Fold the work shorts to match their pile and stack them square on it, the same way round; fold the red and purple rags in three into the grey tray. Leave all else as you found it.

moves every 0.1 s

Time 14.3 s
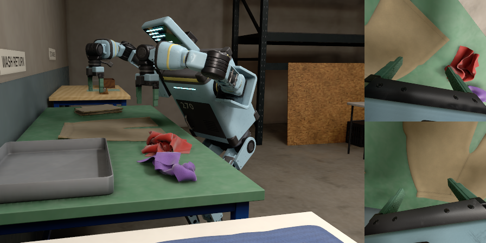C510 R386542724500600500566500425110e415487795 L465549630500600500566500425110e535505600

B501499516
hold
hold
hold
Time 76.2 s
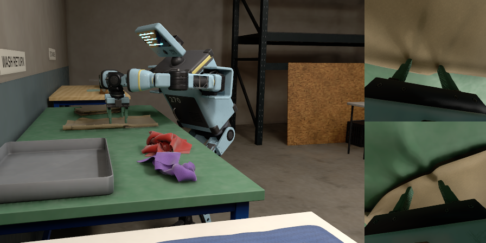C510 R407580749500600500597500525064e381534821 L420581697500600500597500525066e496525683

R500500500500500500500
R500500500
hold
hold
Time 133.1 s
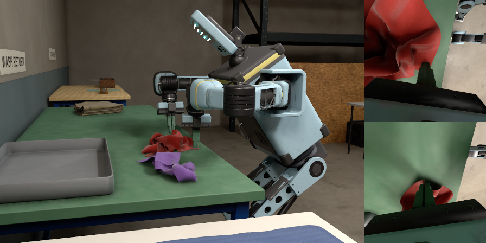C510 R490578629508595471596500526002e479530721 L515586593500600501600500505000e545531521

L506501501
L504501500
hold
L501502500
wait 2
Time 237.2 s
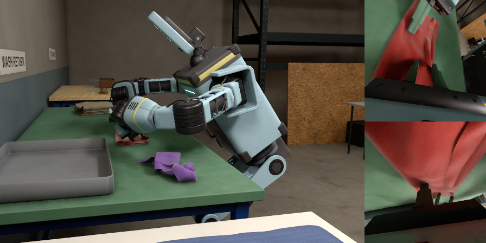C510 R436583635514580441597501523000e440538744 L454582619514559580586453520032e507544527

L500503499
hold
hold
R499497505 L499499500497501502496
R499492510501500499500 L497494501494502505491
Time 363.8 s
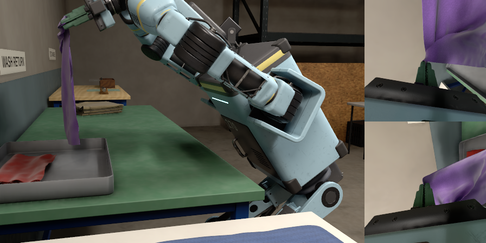C510 R407468551413544480543590510002e474486624 L418479502413544480543590510003e511493465

B499497500
B499494500
B498490500
B498487500
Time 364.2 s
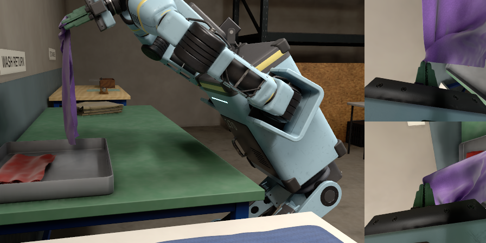C510 R407468554413544480543590510002e474486626 L418479505413544480543590510003e511493467

B498484500
B497481500
B496477500
L500500501 B496474500
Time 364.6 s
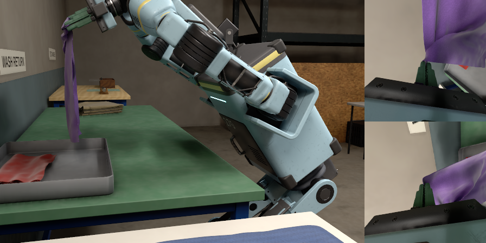C510 R406468563413544480543590510002e473486634 L417479514413544480543590510003e511493475

B496472500
B495470499
B495468499
B495466500
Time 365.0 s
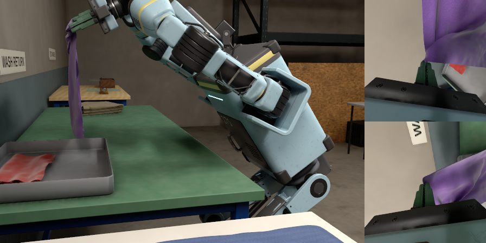C510 R405468576413544480543590510002e472486647 L416479528413544480543590510003e509493488

B494464500
B494463500
B494462500
B494461500
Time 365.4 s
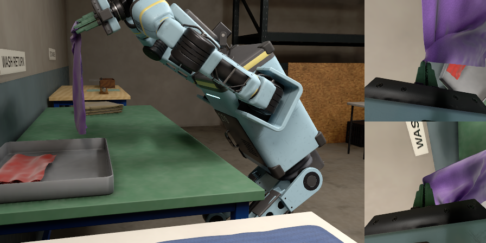C510 R404468593413544480543590510002e471486663 L415479544413544480543590510003e508493504

B494460500
B494460499
B494461499
B494462500
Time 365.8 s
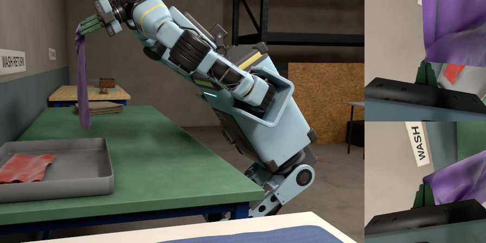C510 R402468611413544480543590510002e470486681 L413479562413544480543590509003e507493521

B494462500
B494463500
B494465500
B494467500
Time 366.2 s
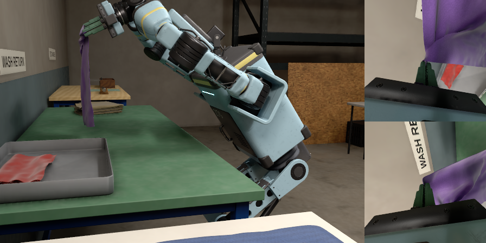C510 R401468624413544480543590510002e468486697 L413479576413544480543590509003e506493537

B495469500
B496471500
B496473499
B496476499
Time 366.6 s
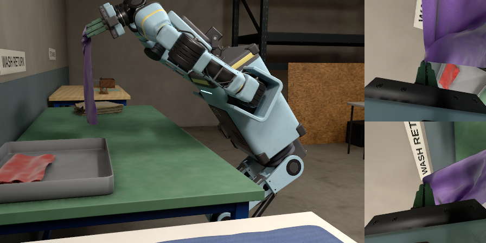C510 R400468637413544480543590510002e468486710 L412479588413544480543590509003e505493550

B497479500
B497482500
B498486500
B498489500
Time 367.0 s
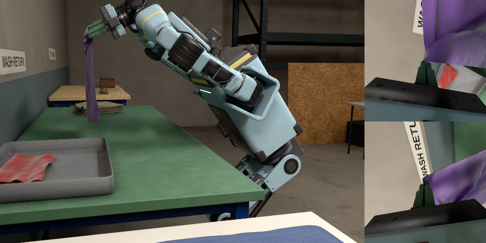C510 R400468646413544480543590510002e467486718 L411479597413544480543590509003e504493558

B499493500
B499496500
hold
hold
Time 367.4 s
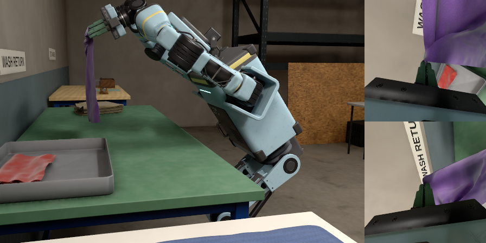C510 R400468647413544480543590510002e467486720 L411479598413544480543590509003e504493561

hold
R494502500500500501500 L494503500500500502500
R487504500499500503500 L487505500499500503500
R482506499499500504500 L482508500499500503500
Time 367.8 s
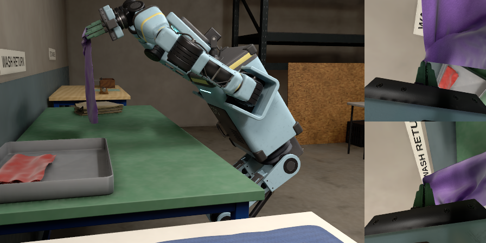C510 R397468647412542480541591510002e466487720 L409480598412542480541591509003e503495561

R480506499499500504500 L480509500499500504500
R480506499499500504500 L479509500499500504500
R479506499499500504500 L479508499499500504500
R477507500499500504500 L477510499499500504500
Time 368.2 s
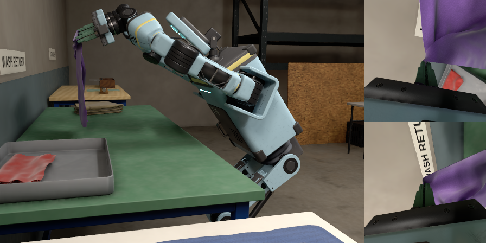C510 R387471647409537479536593508002e464490719 L398484598409537479536593508003e500498563

R477507499499500503500 L476511500499500504500
R476507499499500503500 L476510500500500504500
R477507499499500504500 L476510500500499504500
R477507499499500504500 L477510500499500504500
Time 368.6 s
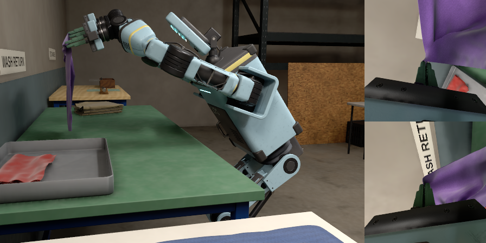C510 R377475646408532479531595507002e463494716 L388488598408532479531595507003e496501567

R477507500499500504500 L478510500499500503500
R479506499500500504500 L479508499499500504500
R481506499500500504500 L480508500499500504500
R483504499499500504500 L483508500499500504500
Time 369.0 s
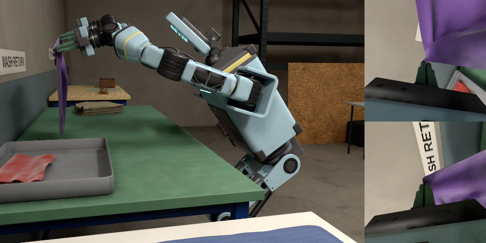C510 R368477646406527479526596506002e462497712 L379492598406527478526596506003e493505572

R486504500499500503500 L486506500499500503500
R492503500499500502500 L492504500500500502500
hold
hold
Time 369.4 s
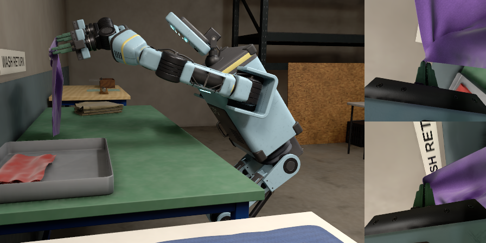C510 R365478646405524478524597505002e461499711 L376493598405524478524597505003e491506574

hold
hold
hold
hold
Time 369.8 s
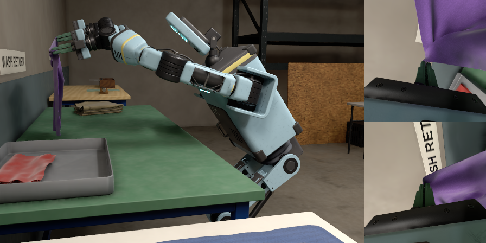C510 R365478646406524478524597505002e461499711 L376493598405524478524597505003e491506574

hold
hold
hold
hold
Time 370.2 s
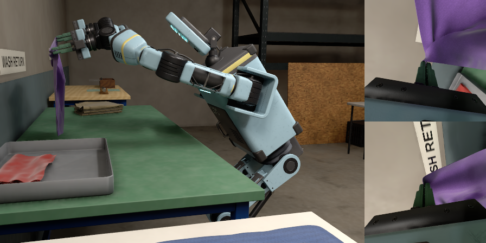C510 R365478646406524478524597505002e461499711 L376493598405524478524597505003e491506574

hold
hold
hold
hold
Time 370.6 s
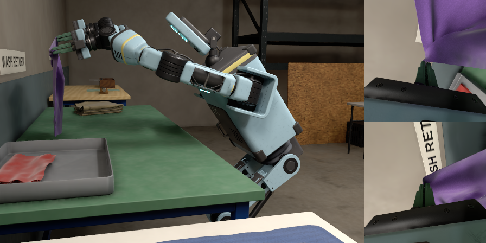C510 R365478646406524478524597505002e461499711 L376493598405524478524597505003e491506574

hold
hold
hold
hold
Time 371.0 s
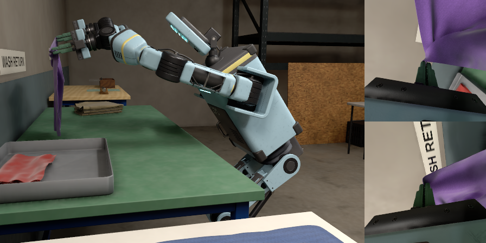C510 R365478646406524478524597505002e461499711 L376493598405524478524597505003e491506574

hold
hold
hold
hold
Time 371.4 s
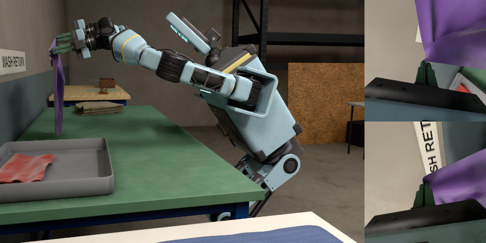C510 R365478646406524478524597505002e461499711 L376493598405524478524597505003e491506574

hold
hold
hold
hold
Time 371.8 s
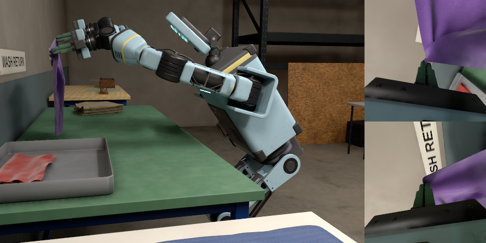C510 R365478646406524478524597505002e461499711 L376493598405524478524597505003e491506574

hold
hold
hold
hold
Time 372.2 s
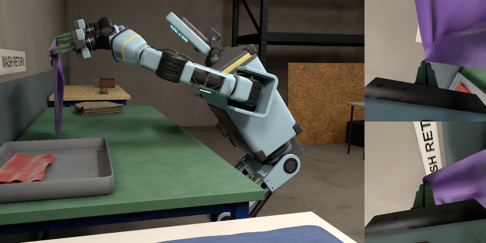C510 R365478646406524478524597505002e461499711 L376493598405524478524597505003e491506574

hold
hold
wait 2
R501501500 L500501500
R504507501501500499500e499499508 L504507501500499498500
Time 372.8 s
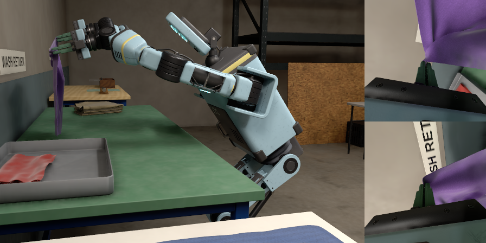C510 R365478646406525478524597505002e461499711 L376494598406524478524597506003e491506574

R508514502501500497500 L508515502501499497500
R513518503501499496500 L512519503501500496500
R515521504501499495500 L515520502501500495500
R518518505501500494500 L518518504501500494500
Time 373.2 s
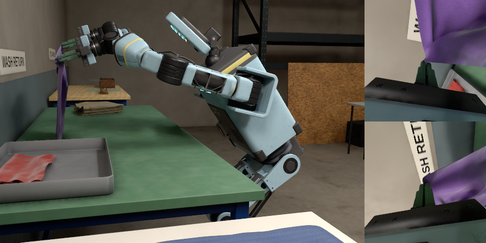C510 R371486648407531478530595507002e460501718 L382502599407531478530595507003e492509569

R521515505502500493500 L521515505502499493500
R525512506502500492500 L524512506502500492500
R527511507502500492500 L526510507502500492500
R530510507502500492500 L528510506502500492500
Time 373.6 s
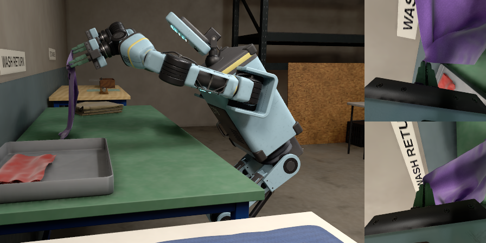C510 R382492650411541479540591510002e459501725 L393507602411541479540591510003e495509565

R531510507502500491500e502495514 L530510507502500492500
R531510507502500491500e503493513 L530511507502500492500
R530511507502500492500 L529511507502500491500
R529512507502500492500 L527512506501500491500
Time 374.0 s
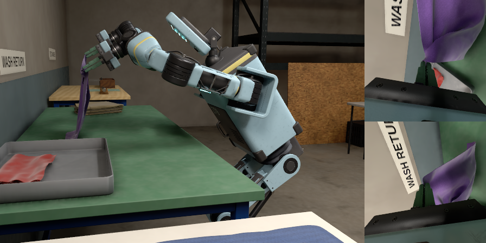C510 R394496653416551480549586512002e460500731 L404511605416551480549586512003e498509560

R528513507502501491500 L526512506501500492500
R528514506502501491500 L525513506502500492500
R528514506502500492500 L525514506502500491500
R527514507502500492500 L525514506502500491500
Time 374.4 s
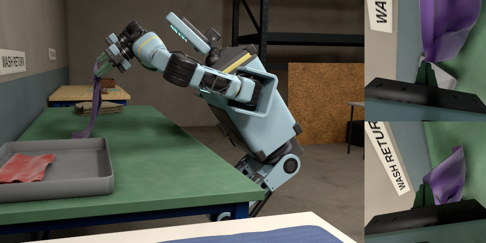C510 R406502656423561482559579514002e460500735 L415517607423561482559579514003e499509557

R527515507502500491500 L525514507502500492500
R527515506502500491500 L525515506502500492500e504499495
R527516506502500492500 L525515505502500492500
R526516506502500492500e501500507 L525514505502500492500
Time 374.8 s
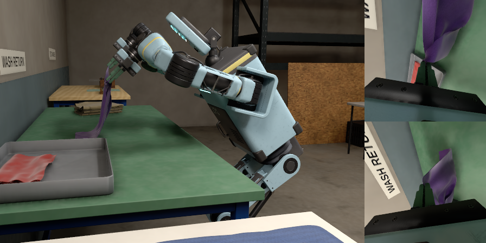C510 R419509659431571484569570517002e460501738 L428524610431571484569571516003e501509555

R526516506502500491500 L524515506502500491500
R526516507502500491500 L524515506502500491500
R527517507502500492500 L524516506502500491500
R526518506502500492500e503496508 L524516506502500492500
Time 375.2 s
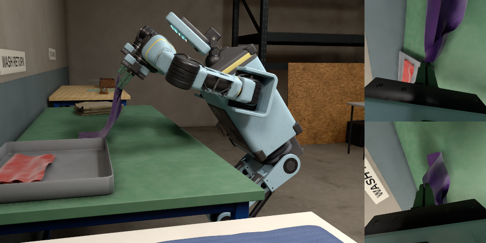C510 R431516662440579486577561519002e460502740 L438530612441579486577561518003e501511554

R527518506502500491500e504493508 L524516506502500492500e504498497
R527518506502500491500e502498506 L524516506502500492500e505493496
R526519506502500491500 L524517505502500491500e504496497
R525519506502500491500e500503506 L524518505502500491500
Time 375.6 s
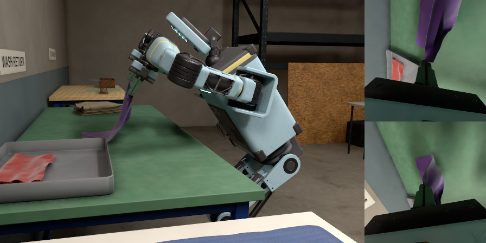C510 R442524664451586488584550520002e461502743 L448538615451586488584551520003e503509552

R526519506502500491500e503496507 L523518505502500491500
R526519506502500492500e503495506 L523517506502500492500e502500498
R524519506502500492500 L522516506502500492500e503495499
R523519506502500491500 L521516505502500491500e503498497
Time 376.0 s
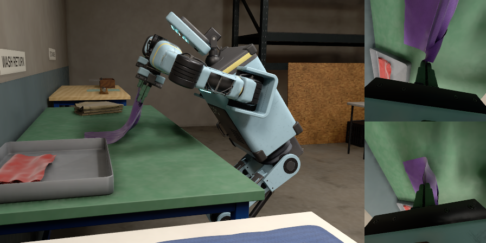C510 R452532666460591490589541521002e462501745 L457544617460591490589541521003e504510551

R523519506502500491500 L521517504502500491500
R524520505502500492500 L521518504502500492500
R524521505502500492500 L521518505501500492500
R524522506502500492500 L522518505501500492500
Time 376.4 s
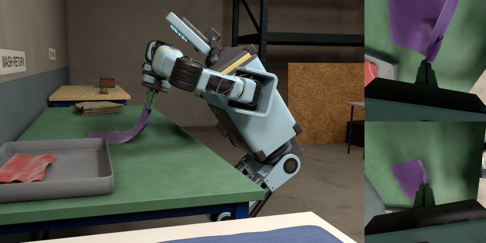C510 R463541669473596494593528522002e460505746 L467552619473596493593528522003e504512550

R524522506502500492500 L522518505502500492500
R524522506502500492500e498508501 L521518505502500492500
R523521505502500492500e498507502 L520518505502500492500
R521520505501500492500 L518517505502500492500
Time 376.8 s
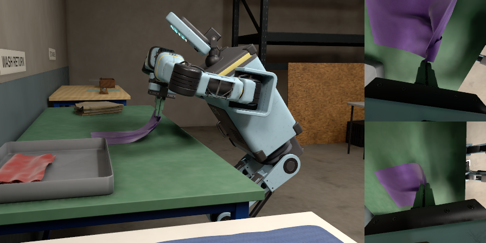C510 R473551672484599496596517522002e459508746 L476560621484599496596517523003e503517549

R518518505502500492500 L515514504502500493500
R514514504502500492500 L513512503502500492500
R511510502502500493500 L510509502502500493500
R506506501501500495500 L505505501501500495500
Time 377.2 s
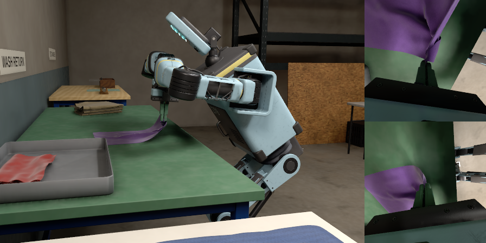C510 R479556673494600499597506523002e458513746 L481565622494600498597506523003e503520549

hold
hold
hold
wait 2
R501502501 L502500500500500499510
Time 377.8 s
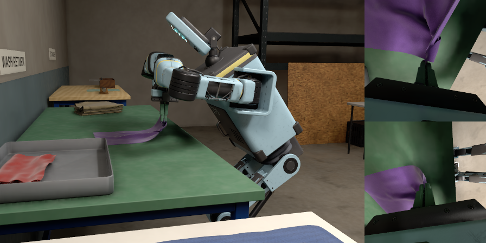C510 R479557673495600499597505523002e458513746 L482565622495600498597505523003e503521549

R502505502500500499500 L504500499501500498521
R503508503501500498500 L506500499
R503509503501500497500 L506500498501500498515
R503509503 L506500498501500498500
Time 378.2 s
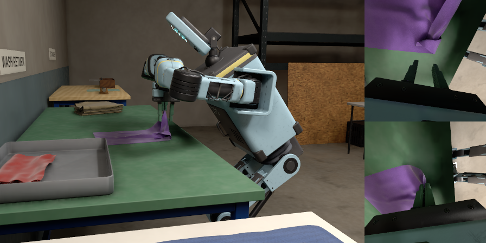C510 R480560674498600500597502523002e458515747 L484565622498600500597502523035e503521548

R504510504500500498510 L505499498501500498500
R504511503500500498507 L505499499
R504512503500500499509 L505499498
R504513503 L504497498
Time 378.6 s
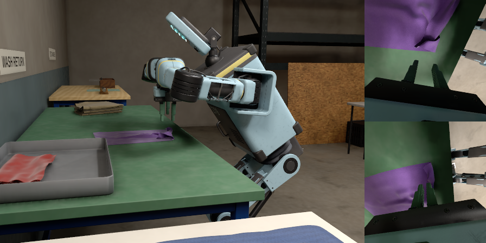C510 R482565676500600500597500523014e458519748 L486564621499600500597500523035e505521547

R504513503500500500514 L504496498
R504513503 L504495498
R504512503500500500508 L504494498
R502509503 L503494499
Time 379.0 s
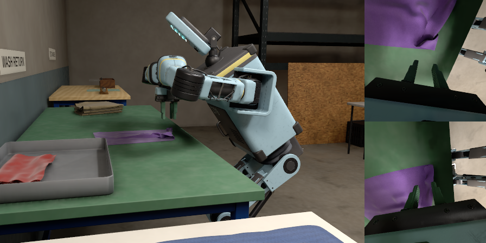C510 R483570677500600500597500523030e458522749 L488562620499600500597500523035e506520546

L501494499e502493499
R500496502 L500492499
R500486501500500500503 L499490499
R499477501e502483501 L498489500
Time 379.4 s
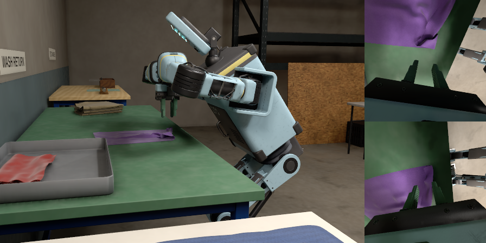C510 R483567678500600499597500523033e458521750 L487558620499600500597501523035e506517546

R498472501 L497488499
R497475501 L495490499
R495481500 L493493499
R490490499 L489497498
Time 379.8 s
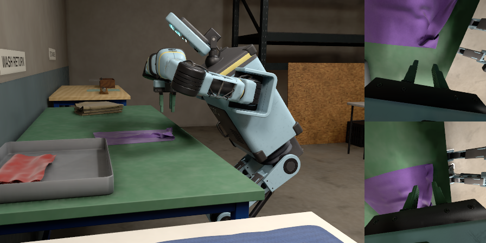C510 R482558678500600499597500523033e459515751 L486555620499600500597501523035e506516547

R484496497501499500500 L484500496500499500497
R474501495 L477502495500498500500
R464502492500499500500 L470502494500498500500
R456501491e498505498 L463503493500498500500e493502506
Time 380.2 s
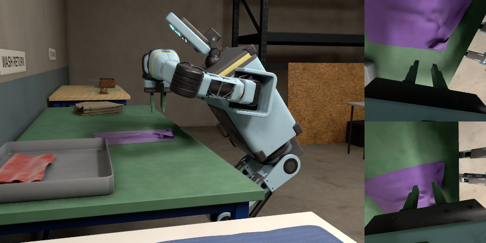C510 R471557676500600500597500524033e459517750 L476555618500600500597500525032e505517548

R451501490500499501497e498502494 L459504492500498500500e494500508
R449501489e498504490 L458505491500498500500
R448502489500499501500e496504487 L458505492500498500497
R450502490e496502485 L460505492
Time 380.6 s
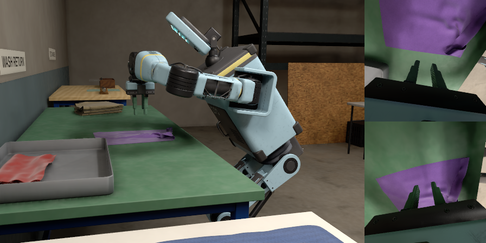C510 R447557671500600500597500525030e457518746 L456557614501600500596499528029e501518552

R454502490500499501500e496502483 L463505493500499501500
R456504491500499501500e496502482 L466507493500498501500
R458506491 L467509494500498501500
R458509491500499501500 L467512495
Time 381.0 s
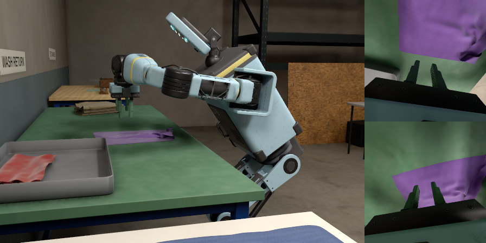C510 R429559667500600500596500526030e456519739 L441560611500600500595500530029e497520557

R458512491 L467513494500499501500
R459515492 L469516494500498501500
R460517492 L469517495
R463516492500499501500 L472516496500499500500
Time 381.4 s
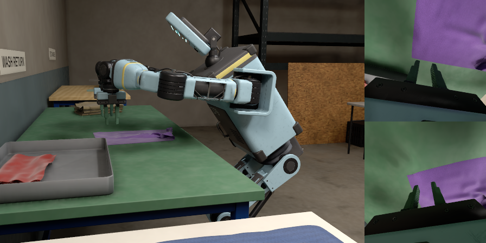C510 R413565664500600500596500527030e454522728 L430566609500600500595500532029e492522565

R467515493e500504471 L476515496500498500500
R474513494e501502475 L481512497
R480510496e502502481 L485509497500499501500
R489506497 L492505499
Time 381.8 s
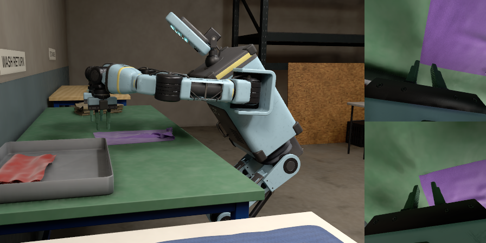C510 R401570662500600500596500528030e455524717 L420572607500600500594500534029e489525571

L497502500
hold
hold
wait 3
L500499501
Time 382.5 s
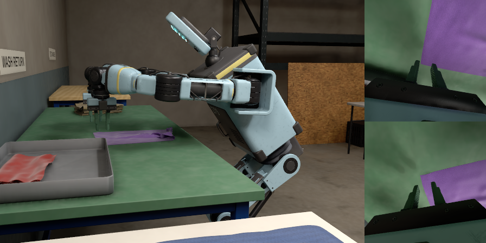C510 R401571662500600500596500528030e455524716 L420572607499600500594500534029e489525572

hold
hold
hold
R500504499 L500505498500499500500
R499509498 L500509497500498500500
